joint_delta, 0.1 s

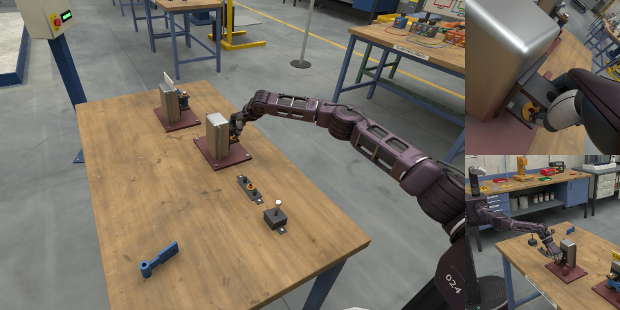R joints 114 78 -121 47 79 -55 45, 427 -706 78, 11 4 -99, 35 -94 0, 6, tips 14 29 105, 20 48 105, 5 46 104, -8 34 53, -18 33 48. Torso joints 588. Base. Camera 637 127 681, -18 -75 -64, -98 21 3

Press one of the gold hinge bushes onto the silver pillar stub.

R540548514551453470499502t500501500i500500500m501504501r500500501l500500500 B500500500
